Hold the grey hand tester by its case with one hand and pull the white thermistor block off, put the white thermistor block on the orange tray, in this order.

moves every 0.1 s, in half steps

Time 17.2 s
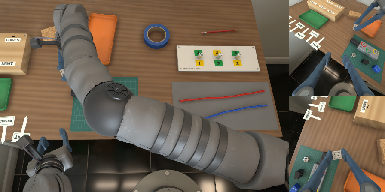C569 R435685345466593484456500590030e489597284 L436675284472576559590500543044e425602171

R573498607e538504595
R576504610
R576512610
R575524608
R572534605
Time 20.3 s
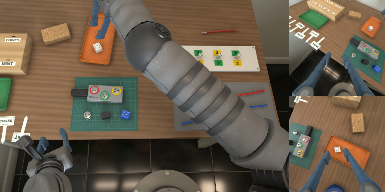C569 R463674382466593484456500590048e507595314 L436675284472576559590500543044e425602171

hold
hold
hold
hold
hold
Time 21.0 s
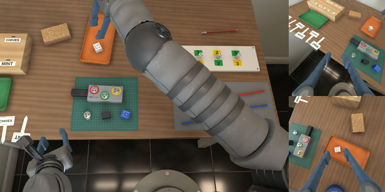C569 R463674382466593484456500590048e507595314 L436675284472576559590500543044e425602171

done
